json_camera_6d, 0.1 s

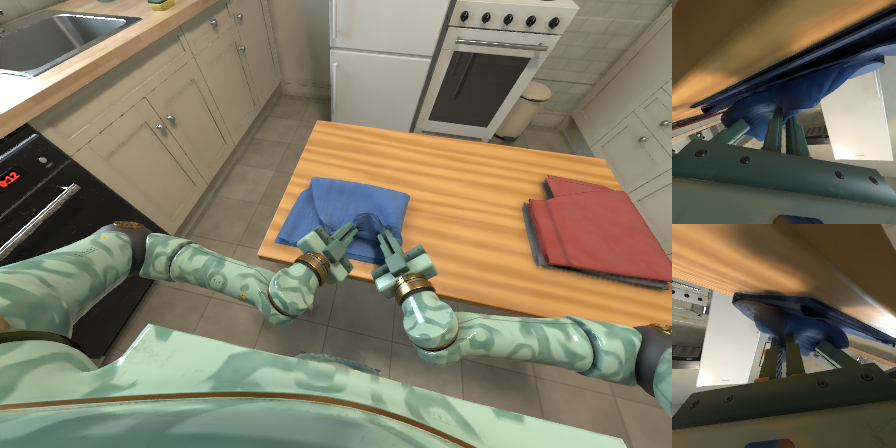R 112 32 503, -20 -65 74, -82 52 25, 7. L 32 14 515, 56 -52 65, -61 -78 -10, 7. Base. Camera 500, 0 -53 -85
{"right": {"position": [0.112, 0.032, 0.503], "rotation": [0.545, 0.551, 0.632, -0.815, 0.525, 0.246], "gripper": 0.007}, "left": {"position": [0.032, 0.014, 0.515], "rotation": [-0.561, 0.338, 0.756, -0.611, -0.785, -0.102], "gripper": 0.007}, "base": [0.000, 0.000, 0.000]}

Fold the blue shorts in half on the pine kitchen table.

{"right": {"position": [0.111, 0.038, 0.504], "rotation": [0.549, 0.538, 0.639, -0.813, 0.522, 0.258], "gripper": 0.006}, "left": {"position": [0.031, 0.020, 0.516], "rotation": [-0.557, 0.327, 0.764, -0.614, -0.781, -0.113], "gripper": 0.006}, "base": [0.000, 0.000, 0.000]}
